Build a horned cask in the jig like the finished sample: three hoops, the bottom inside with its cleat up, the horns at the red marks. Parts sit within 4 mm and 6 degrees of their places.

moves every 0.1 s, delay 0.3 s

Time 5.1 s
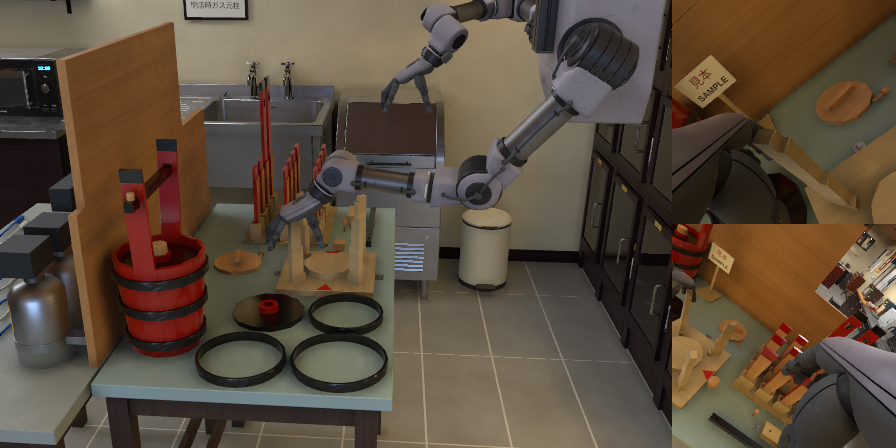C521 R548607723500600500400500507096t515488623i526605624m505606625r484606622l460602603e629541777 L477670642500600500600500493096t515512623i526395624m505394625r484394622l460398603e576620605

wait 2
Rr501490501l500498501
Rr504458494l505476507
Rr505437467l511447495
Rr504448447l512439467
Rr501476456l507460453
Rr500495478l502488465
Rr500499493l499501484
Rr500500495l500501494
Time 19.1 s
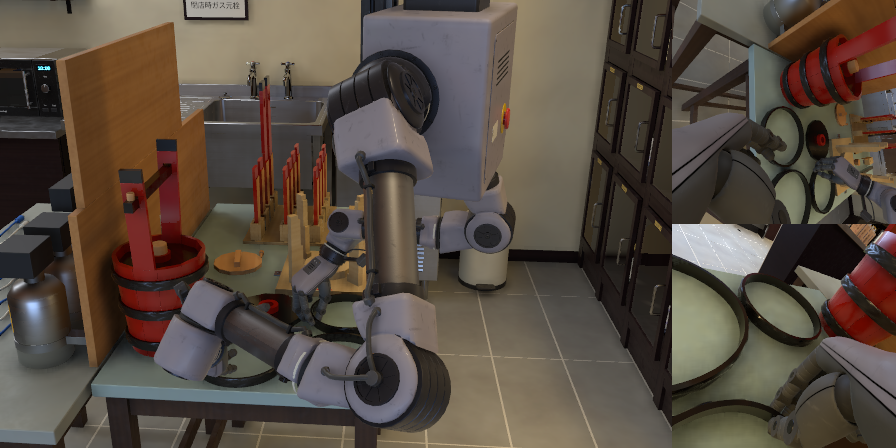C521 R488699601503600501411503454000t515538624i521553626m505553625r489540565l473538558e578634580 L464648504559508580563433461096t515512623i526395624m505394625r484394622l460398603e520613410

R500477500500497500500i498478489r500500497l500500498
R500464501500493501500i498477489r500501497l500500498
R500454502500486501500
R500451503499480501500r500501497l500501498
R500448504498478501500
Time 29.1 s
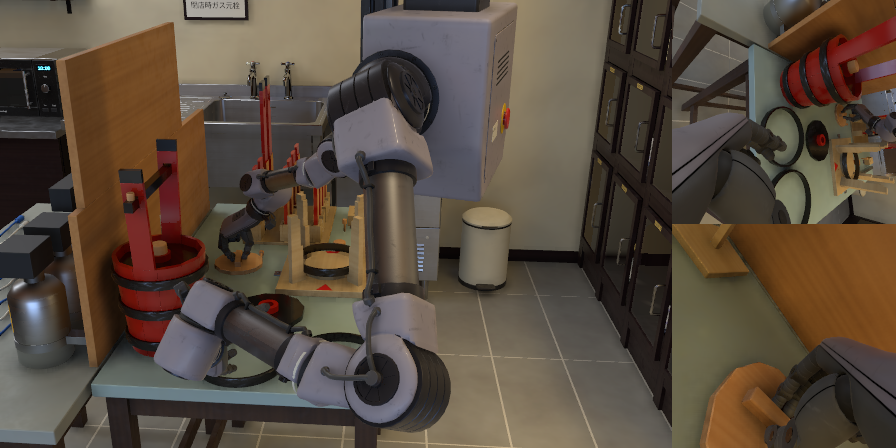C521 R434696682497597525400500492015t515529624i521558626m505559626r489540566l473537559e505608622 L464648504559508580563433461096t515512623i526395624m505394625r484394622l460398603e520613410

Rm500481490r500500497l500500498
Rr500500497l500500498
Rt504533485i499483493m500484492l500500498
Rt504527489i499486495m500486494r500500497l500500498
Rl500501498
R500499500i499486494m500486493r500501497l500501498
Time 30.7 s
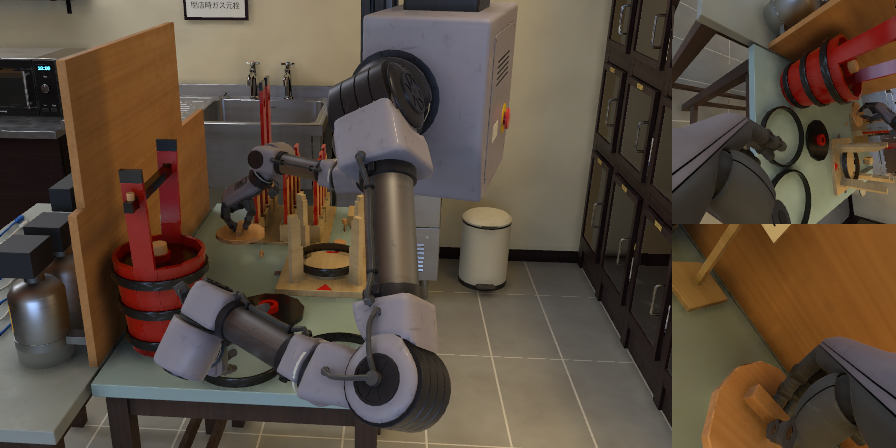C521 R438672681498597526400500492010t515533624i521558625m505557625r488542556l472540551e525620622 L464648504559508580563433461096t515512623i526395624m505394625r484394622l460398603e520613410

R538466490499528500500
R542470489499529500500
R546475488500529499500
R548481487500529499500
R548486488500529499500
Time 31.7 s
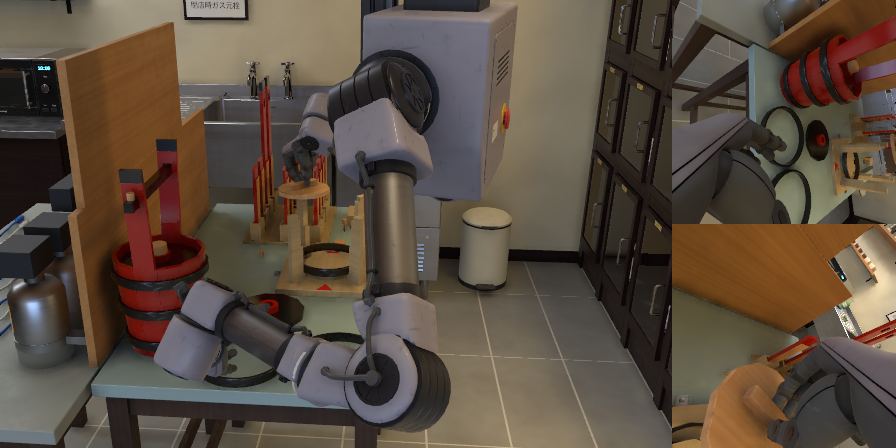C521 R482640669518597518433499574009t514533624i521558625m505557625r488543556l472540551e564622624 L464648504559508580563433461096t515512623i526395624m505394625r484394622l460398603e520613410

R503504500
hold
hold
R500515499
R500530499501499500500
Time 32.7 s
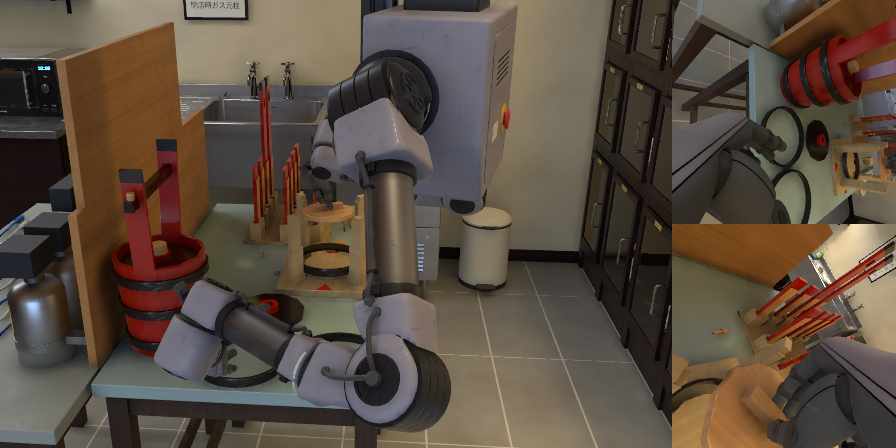C521 R494655666523596513455498589009t514533624i521558625m505557625r488543556l472540551e571627613 L464648504559508580563433461096t515512623i526395624m505394625r484394622l460398603e520613410

R500535499
R500528499501499501500
R500520500
R500517501
R500515500
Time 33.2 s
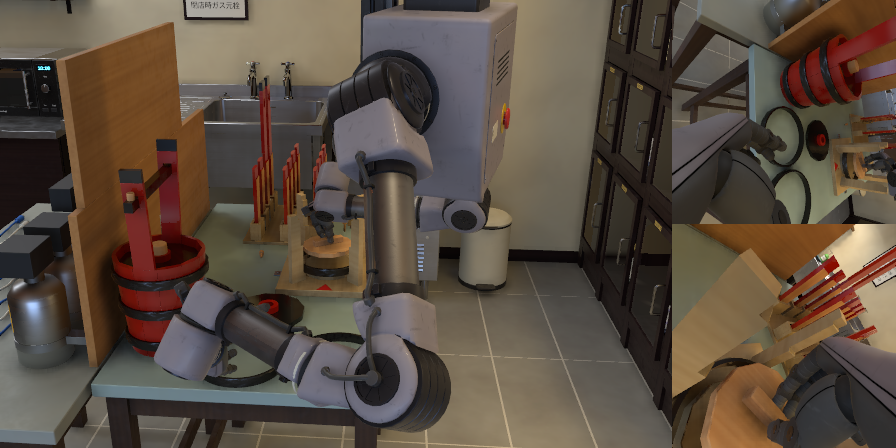C521 R495677666523596517452495588009t514533624i521558625m505557625r488543556l472540551e570632601 L464648504559509580563433461096t515512623i526395624m505394625r484394622l460398603e520613410

R500508500
R500502500
Rt507537482m500481489
hold
Rt505528488i499484493m500485492
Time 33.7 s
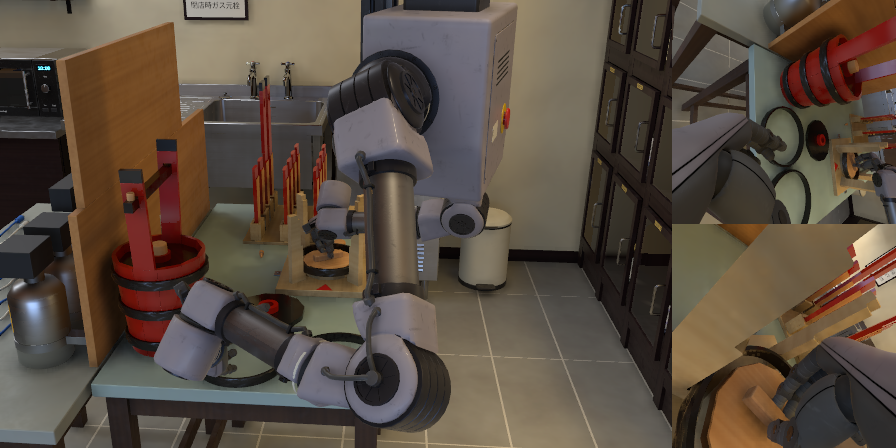C521 R495686666522596518452495587009t514533624i521558625m505557625r488543556l472540551e569633599 L464648504559508580563433461096t515512623i526395624m505394625r484394622l460398603e520613410

Rt501510497i500495498m500495498
R500500500t499500500i500501500m500501500
R500499500t500499500
Ri500501500m500501500
R501499500t500500499
R500496500t500498500i500503500m500503500
R500486500t500495500i501507500m500508500r500499503l500499502
R500476498500498500500t501492500i501509500m500510500r500498506l500499504
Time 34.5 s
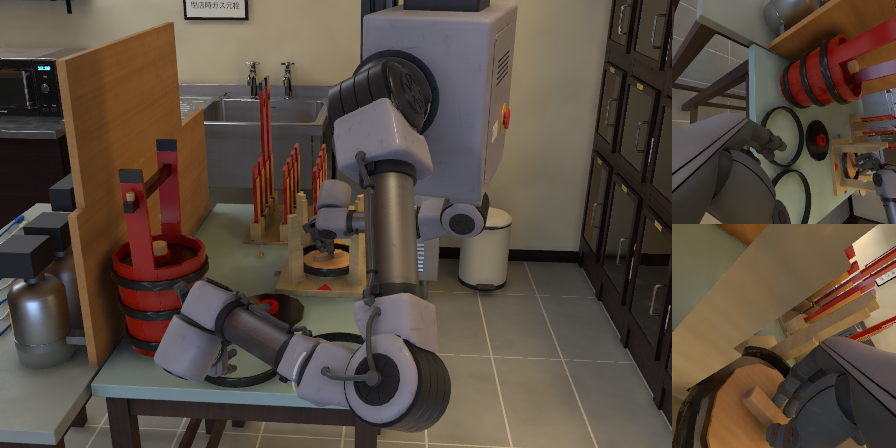C521 R495686666522596518452495588014t514530624i522560626m505559625r488543556l472540551e569633599 L464648504559508580563433461096t515512623i526395624m505394625r484394622l460398603e520613410

R501477486499490500500t501495500m500507500r500497507l500499504
R503484471497481500500r500499506l500499505
R504491460496475500500r500500504l500499504
R504494456495472500500r500500503l500499504
R503497456495472499500
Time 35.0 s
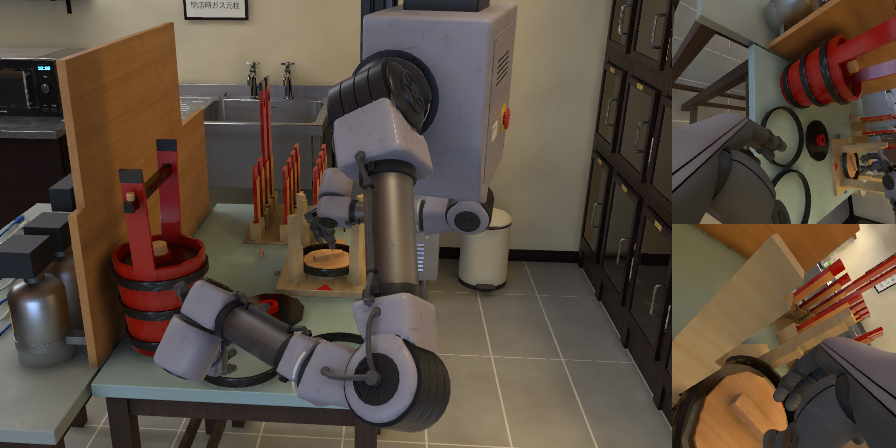C521 R495678663521596519446495584030t515524624i522569625m505569625r489540561l473539554e573632600 L464648504559508580563433461096t515512623i526395624m505394625r484394622l460398603e520613410

R503499455495472499500
R503500454495472499500
R503501455495473498500
R503503455495472497500
R503504456496473497500
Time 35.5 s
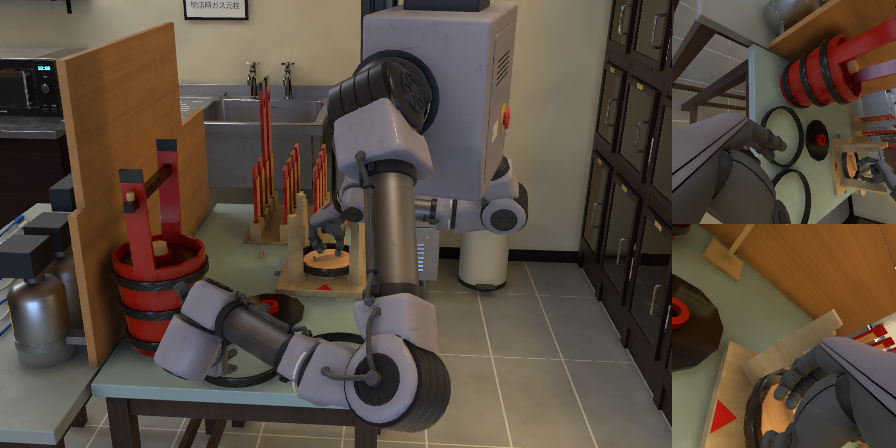C521 R497674640512597520412501548031t515524624i522570626m505569625r489540566l473538559e589628591 L464648504559508580563433461096t515512623i526395624m505394625r484394622l460398603e520614410

R503506463496477498500
R501507472497482499500
R501505486498490499500
hold
hold
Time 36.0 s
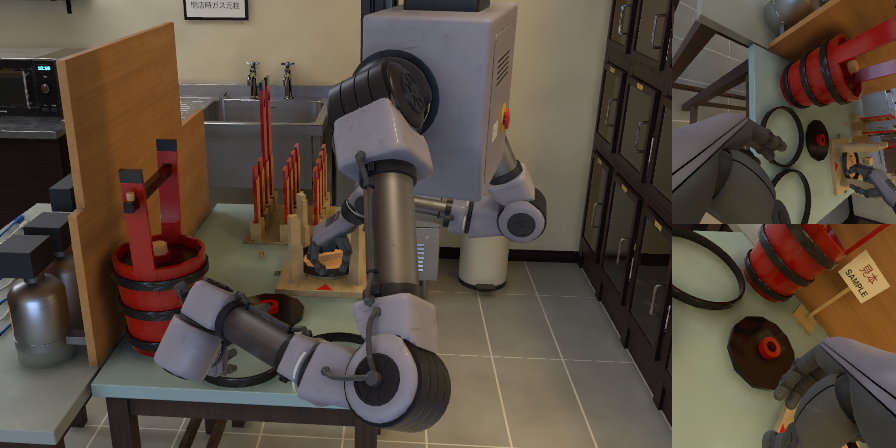C521 R499676617507598519400507500031t515524624i522570626m505569625r489540566l473538559e593627579 L464648504559508580563433461096t515512623i526395624m505394625r484394622l460398603e520614410

hold
B499500501
B494505507
B484514518
B472523530
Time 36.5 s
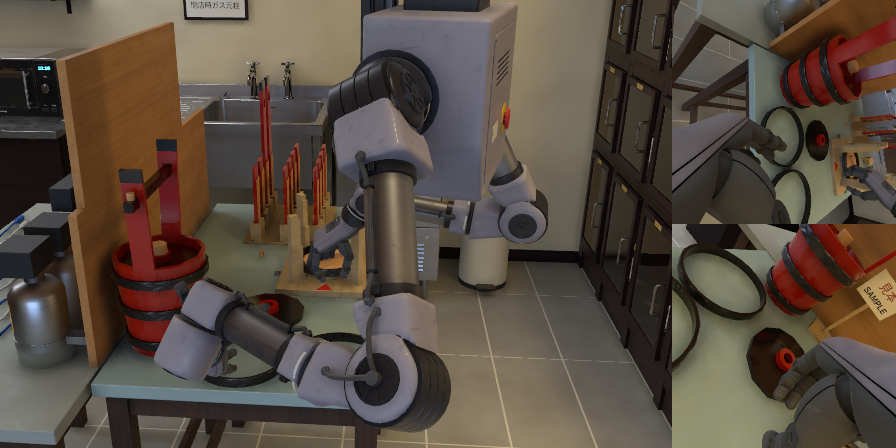C521 R499677613506598518401508491031t515524624i522570626m505569625r489540566l473538559e593627577 L464648504559508580563433461096t515512623i526395624m505394625r484394622l460398603e520613410

B462530540
B456534546
B455535547
B457533545
R500500500 B463529539
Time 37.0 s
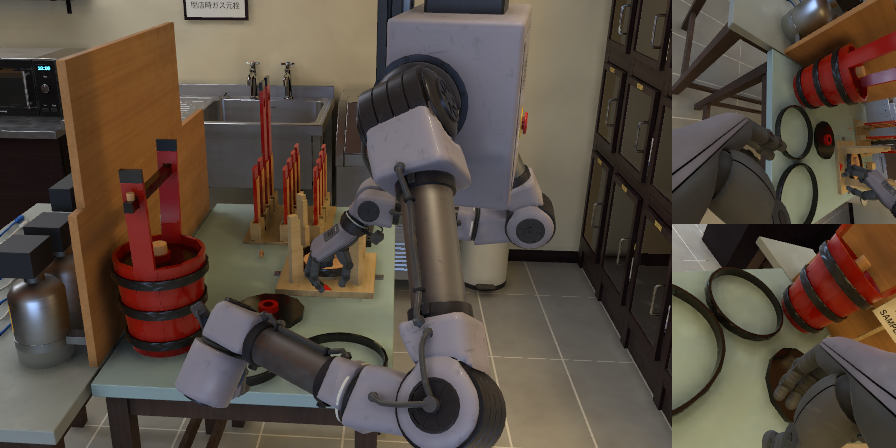C521 R499677598505598518402508483031t515524624i522570626m505569625r489540566l473538559e596627569 L473648486552509585566433466096t515512623i526395624m505394625r484394622l460398603e537613397

B472522530
B483513519
hold
hold
hold
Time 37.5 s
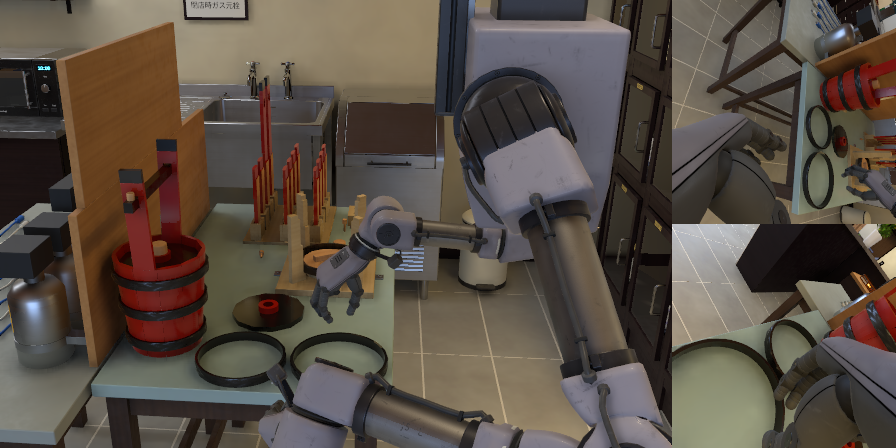C521 R503677567502598519406508468031t515524624i522570626m505569625r489540566l473538559e603627554 L495648452538509592570433477096t515512623i526395624m505394625r484394622l460398603e572613375

hold
hold
hold
R487497494499491500500
R473496488497482500500
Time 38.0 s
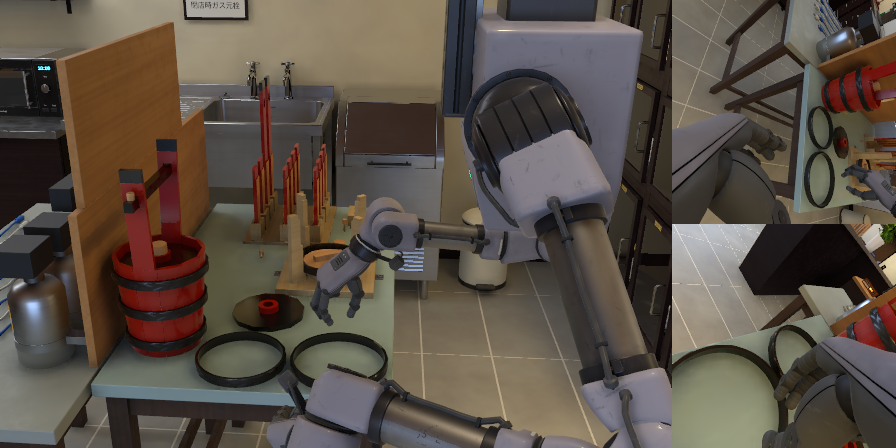C521 R503677566502598519406508467031t515524624i522570626m505569625r489540566l473538559e604627554 L497648451537508592571433478096t515512623i526395624m505394625r484394622l460398603e574613374

R461500484496477499500
R456506481496473498500
R454509479496472498500
R453511480496472498500
R454512481496472497500
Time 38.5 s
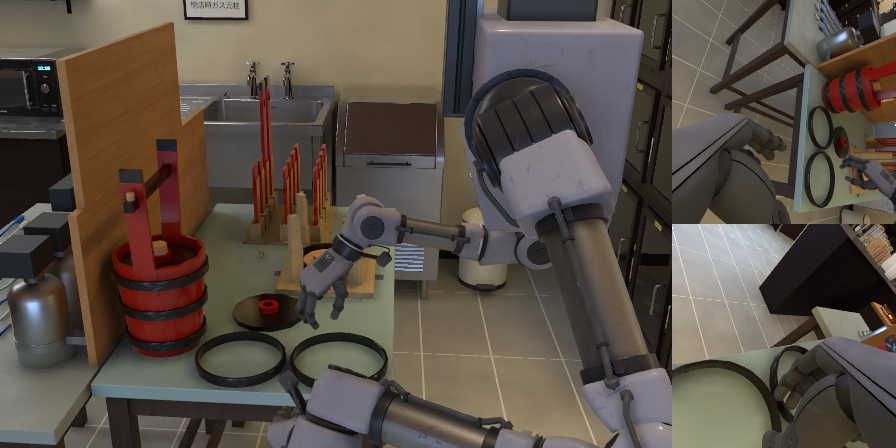C521 R493677561499599516416507446031t515524624i522570626m505569625r489540566l473538559e592632556 L497648451537508592571433478096t515512623i526395624m505394625r484394622l460398603e574613374

R455512481496472497500
R454513480496472497500
R456515481497473497500
R463515483498476497500
R474514488499482498500
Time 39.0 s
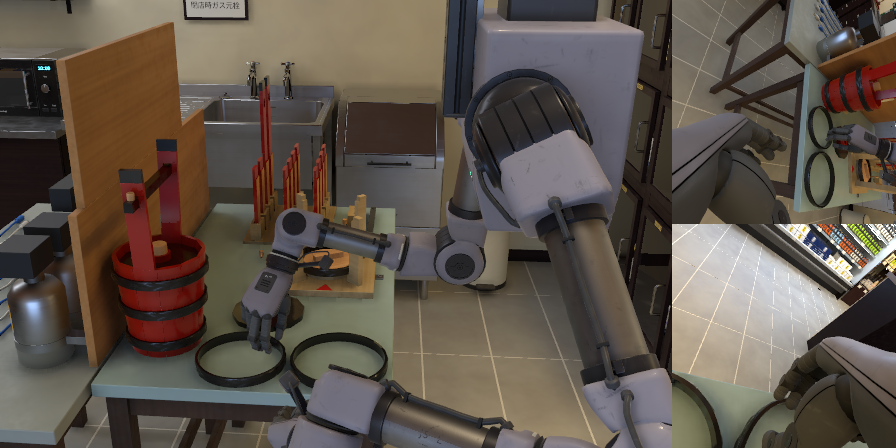C521 R468683549498600507457505410031t515524624i522570626m505569625r489540566l473538559e555637551 L497648451537508592571433478096t515512623i526395624m505394625r484394622l460398603e574614374

R487509493500490499500
hold
R501501500500500500500
hold
hold
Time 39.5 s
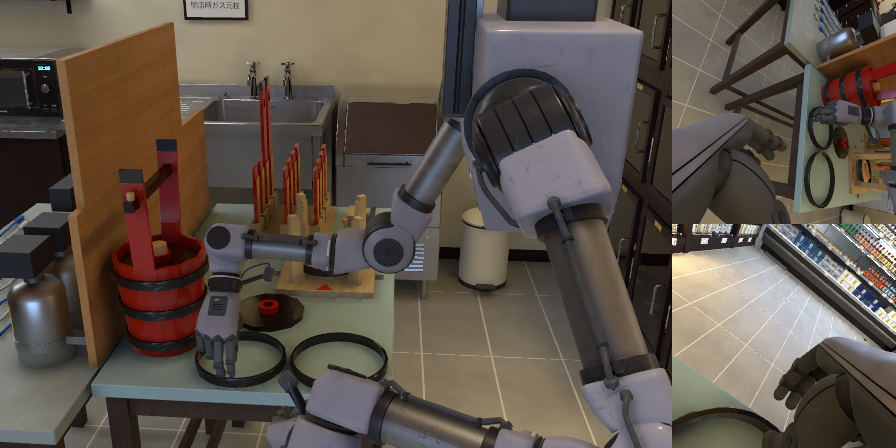C521 R451690541500600503494503400031t515524624i522570626m505569625r489540566l473538559e526629546 L496648451537508592571433478096t515512623i526395624m505394625r484394622l460398603e574613374

hold
hold
R500500501
hold
hold
hold
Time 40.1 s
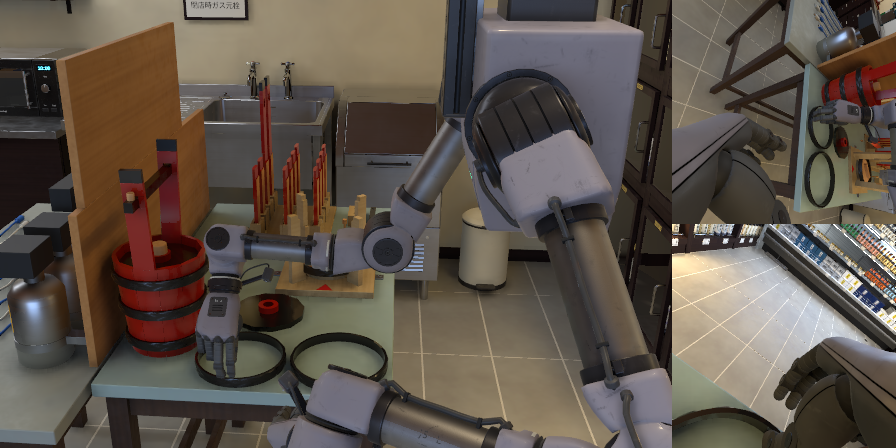C521 R451691541500600503494503400031t515524624i522570626m505569625r489540566l473538559e525629546 L497648451537508592571433478096t515512623i526395624m505394625r484394622l460398603e574613374

R501509500t500503501i500496500m500496500
R502517500500499500500t500504501i499494500m500495500
R502519500t500504500m500495500
R500516500t500506500i499494500m500494500
R500509500t500506500i499494500m500495500
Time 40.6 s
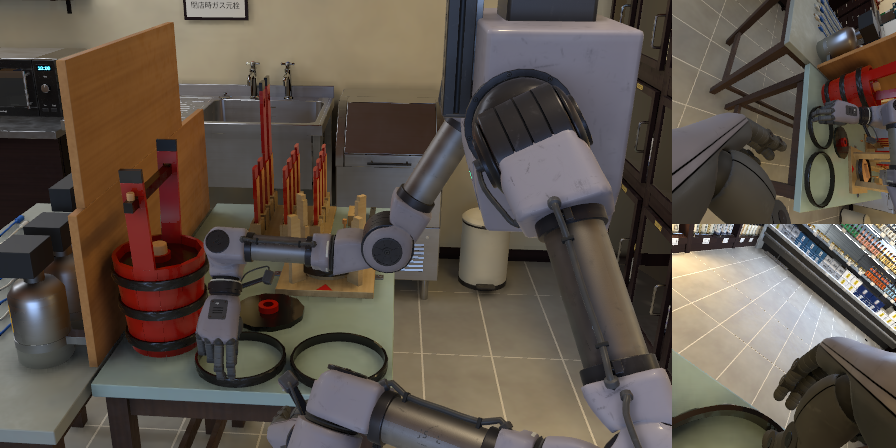C521 R451693541500600503494503400028t515525624i522568626m505567626r489540566l473538559e525629546 L497648451537508592571433478096t515512623i526395624m505394625r484394622l460398603e574613374

R500502500t500505500i499494500m500494500
Rt500505500i499494500m500494500
Rt500506500i499494500m500494500
Ri499493500m500494500
Rt500506499m500494499
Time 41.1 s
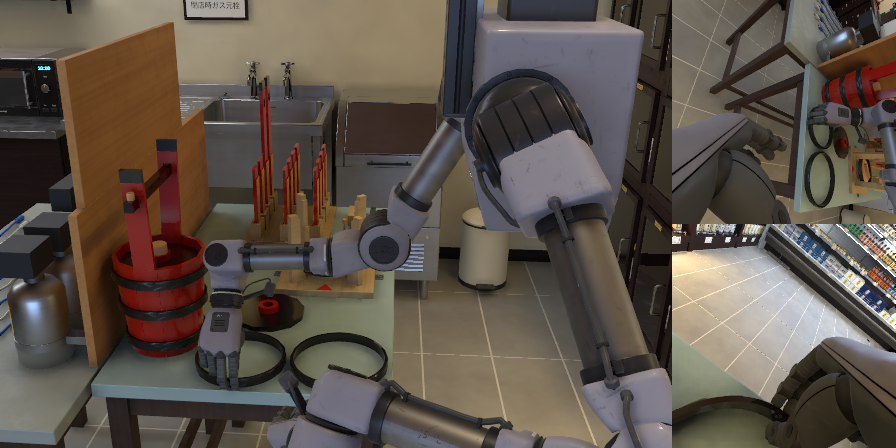C521 R452699541500600503494503400011t515532625i521559626m505559626r489540566l473538559e524628546 L497648451537508592571433478096t515512623i526395624m505394625r484394622l460398603e574613374

Rt501508498i500495498m500496498
R499500500t503523490i499488494m500490494r500501498l500500498
Rt505536481i499482490m500485490r500500497
Rt506539478i498479489m500483489l500500497
Ri498478489m500482489r500500497
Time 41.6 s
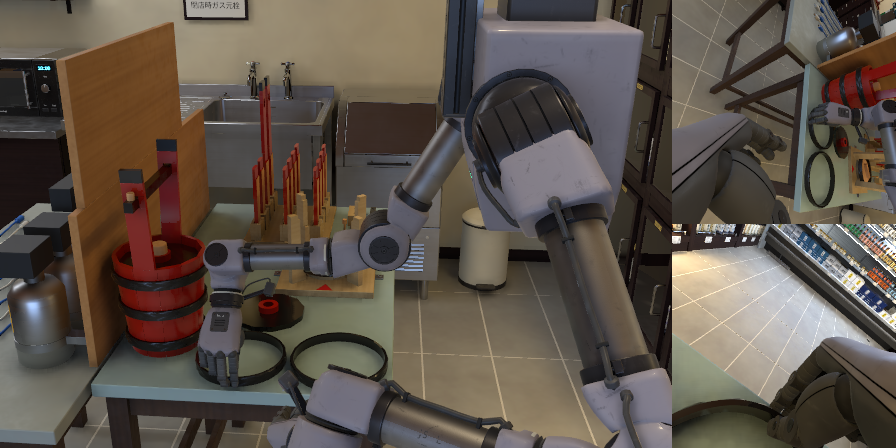C521 R452699541500600503494503400002t515536625i521553626m505553626r489540566l473538559e524628546 L497648451537508592571433478096t515512623i526395624m505394625r484394622l460398603e574613374

Rr500500497l500500498
Rm500483490l500500498
Rr500500497l500500498
hold
Ri498477489r500501497l500501498
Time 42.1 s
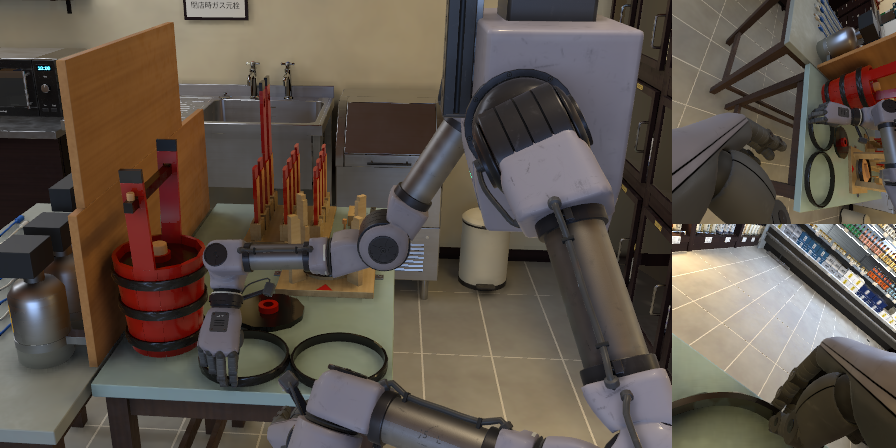C521 R451699541500600503494503400000t515539624i521554626m505552625r489540561l473538555e524628546 L497648451537508592571433478096t515512623i526395624m505394625r484394622l460398603e574613374

hold
hold
R503485499r500501499l500501498
R508470498
R520463498
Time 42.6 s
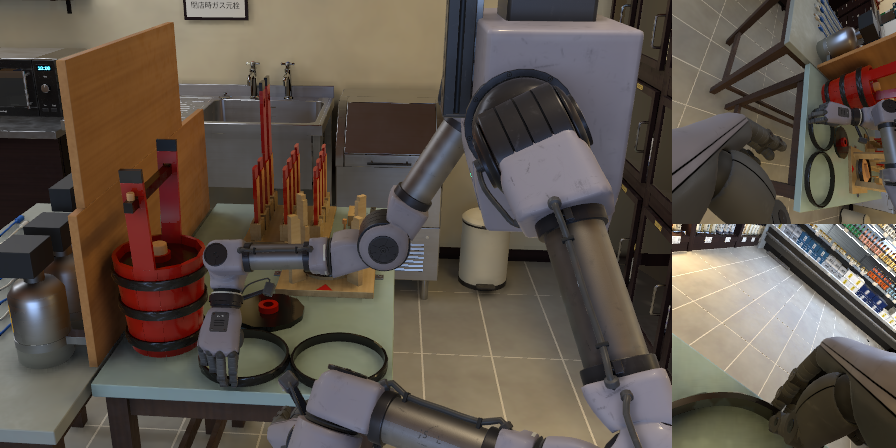C521 R451699541500600503494503400000t515539624i521554626m505552625r488541557l473539553e524628546 L497648451537508592571433478096t515512623i526395624m505394625r484394622l460398603e574613374

R531463501499500500500r500501499l500501499
R536464509
R534464518499501499500
R529466526
R526468532498500499500
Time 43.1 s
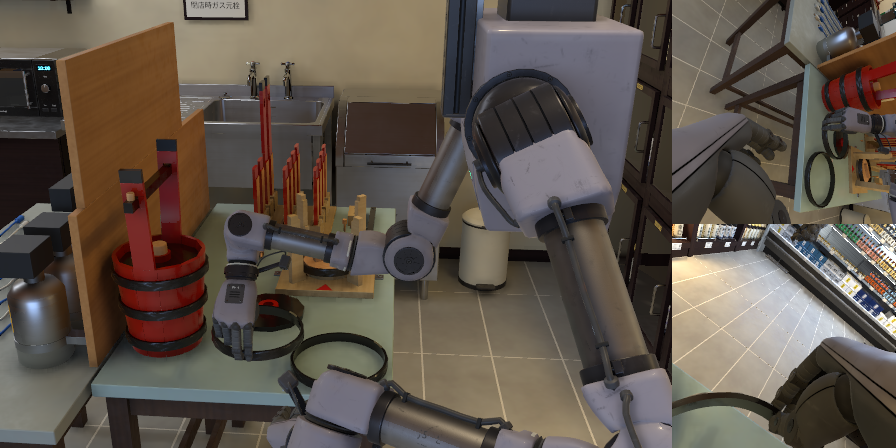C521 R461682541499600503494503400000t515539624i521554626m505552625r488542556l472540551e535633546 L497648451537509592571433478096t515512623i526395624m505394625r484394622l460398603e574613374

R524470537
R522472541498500499500
R520473544
R517475545
R515477546498500499500
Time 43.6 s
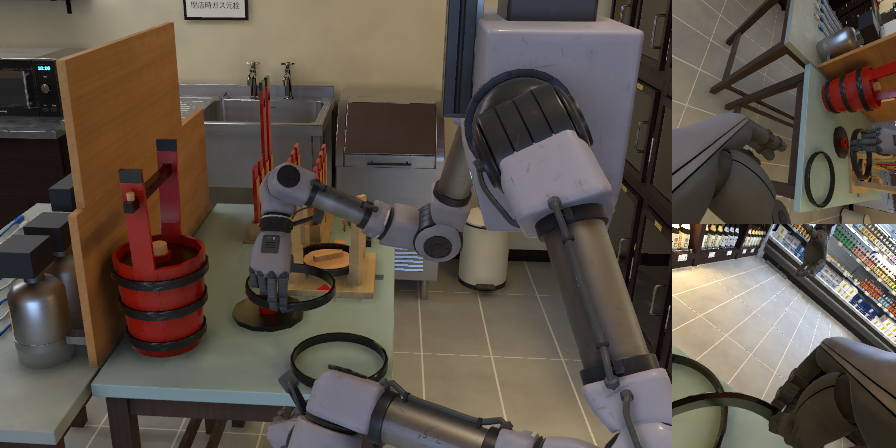C521 R476664558499600501494501400000t515539624i521554626m505552625r488543556l472540550e551633568 L497648451537509592571433478096t515512623i526395624m505394625r484394622l460398603e574613374

R514479547
R514479549
R513480549499501500500
R511482549498501500500
R511483551
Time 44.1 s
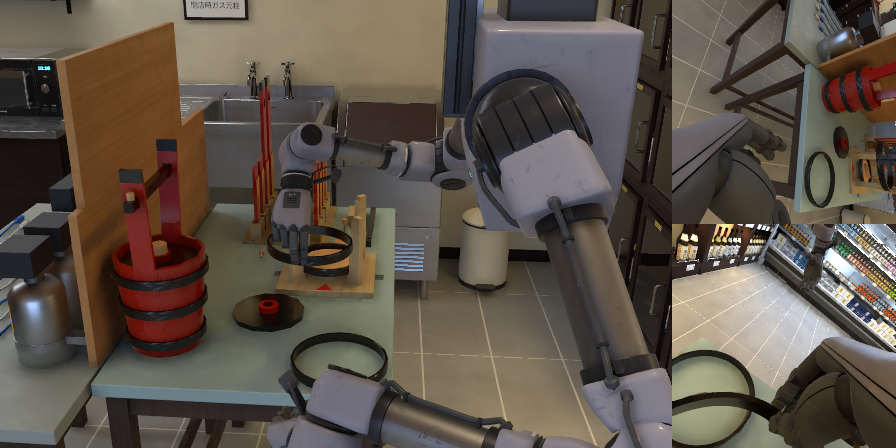C521 R484651583500600499494499400000t515539624i521554626m505552625r488543556l472540550e562610606 L497648451537509592571433478096t515512623i526395624m505394625r484394622l460398603e574613374

R510484550499500500500
R509485551499500500500
R508487551
R508489551
R508492553499500500500
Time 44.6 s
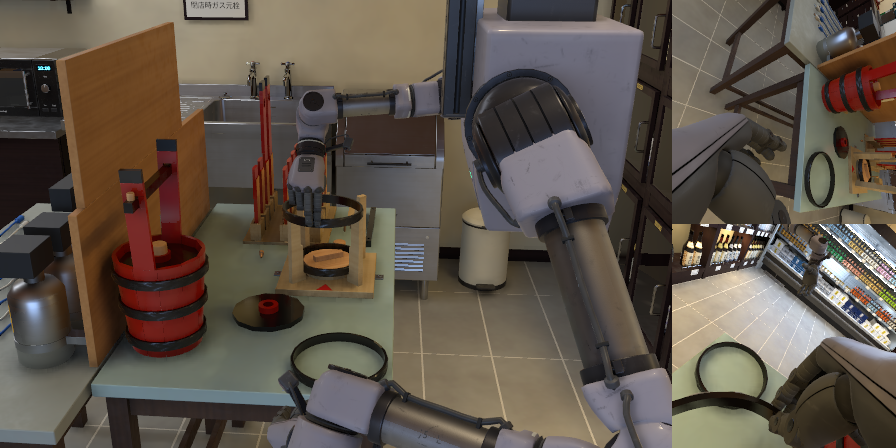C521 R490641610500600496493496400000t515539624i521554626m505552625r488543556l472540550e566578624 L497648451537508592571433478096t515512623i526395624m505394625r484394622l460398603e574613374

R507496551t505536480i498476488
R505503540500500499500
R503509529
R502508514
hold
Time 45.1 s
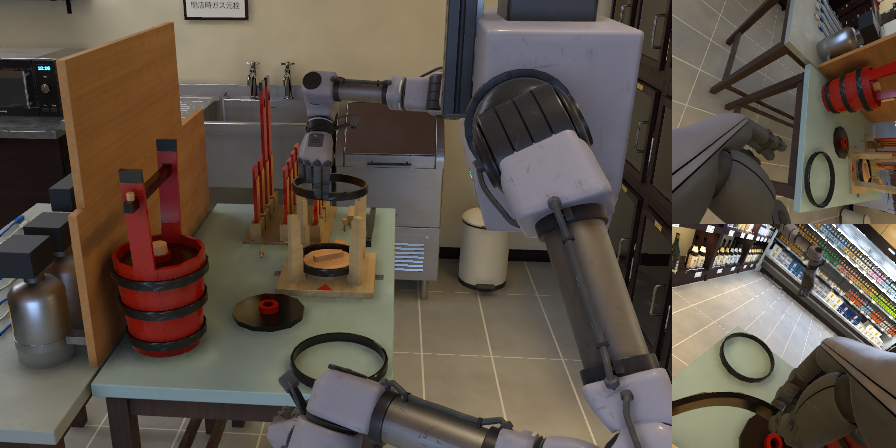C521 R494636638499600494492494400000t515539624i521553626m505552625r488543556l472540550e561578624 L497648451537508592571433478096t515512623i526395624m505394625r484394622l460398603e574613374

hold
R499501500
hold
hold
R499508500500498499500
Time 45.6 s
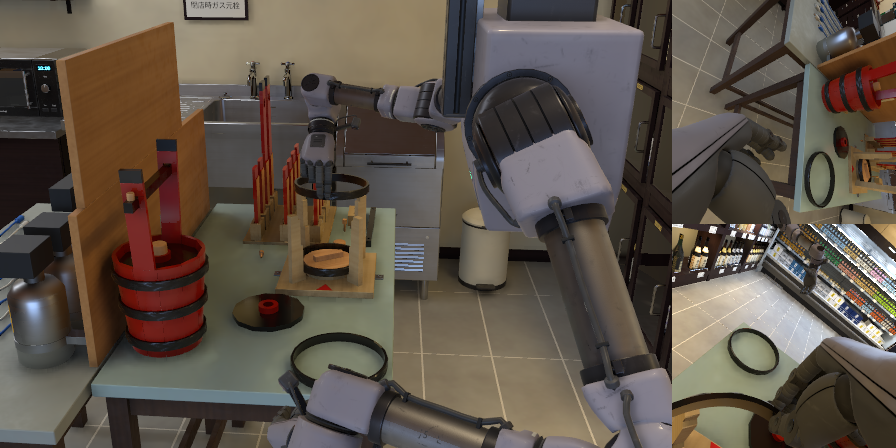C521 R494639644499600494493494400000t515539624i521553626m505552625r488543556l472540550e555583622 L497648451537508592571433478096t515512623i526395624m505394625r484394622l460398603e574613374

R499517500499497499500
R498520499498497499500
R499519499499497499500
R499518499
R499516500500499500500
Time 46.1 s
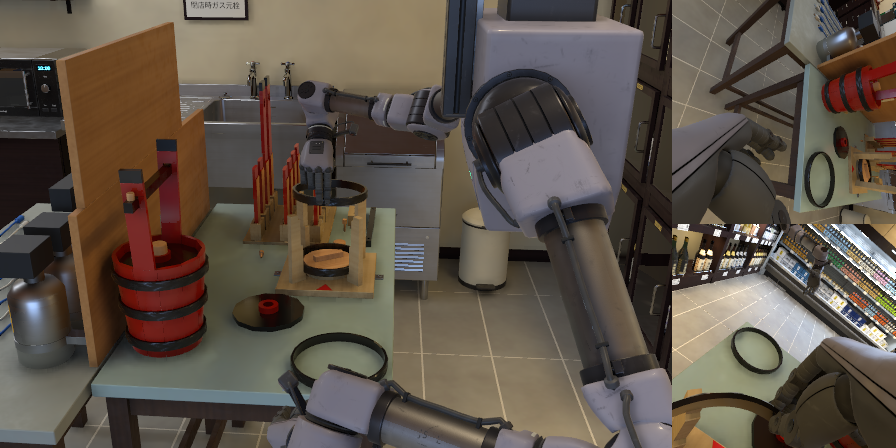C521 R494644643501600493495493400000t515539624i521553626m505552625r488543556l472540550e551587620 L497648451537509592571433478096t515512623i526395624m505394625r484394622l460398603e574614374

R500511503500499500500
R500505504
R500504503503500499500
R500507500505500499500
R500509499506500499500
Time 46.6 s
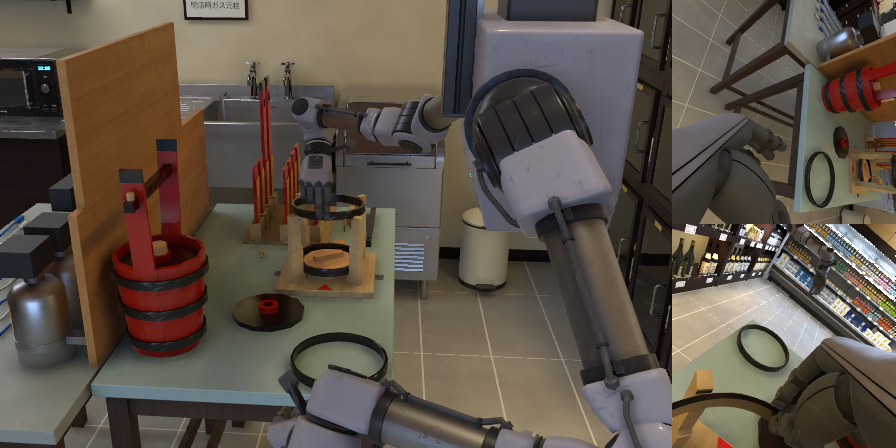C521 R494652644501600492498492400000t515539624i521553626m505552625r488543556l472540550e544593616 L497648451537508592571433478096t515512623i526395624m505394625r484394622l460398603e574613374

R500509499506500500500
R500515499
R500521499
R500526499
R500527500
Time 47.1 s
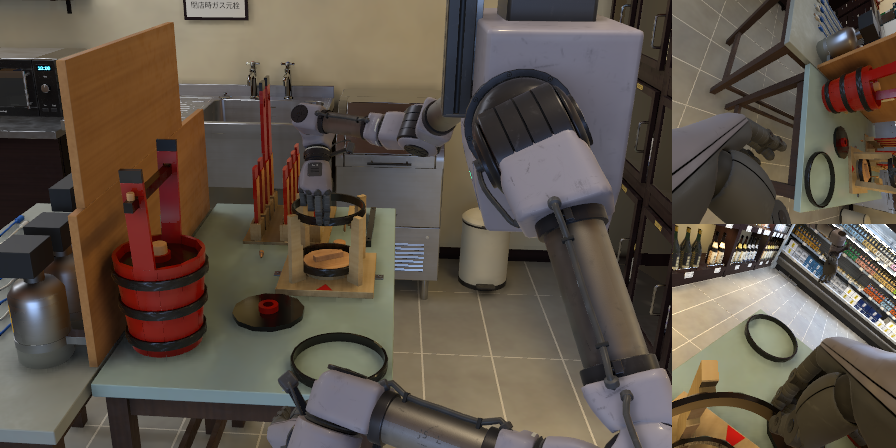C521 R494656644502600500498500400000t515539624i521554626m505553625r488543556l472540550e547595615 L497648451537508592571433478096t515512623i526395624m505394625r484394622l460398603e574613374

R500524500
R499516499
R500508500
R500502501t506536480i498475487m500484491
hold
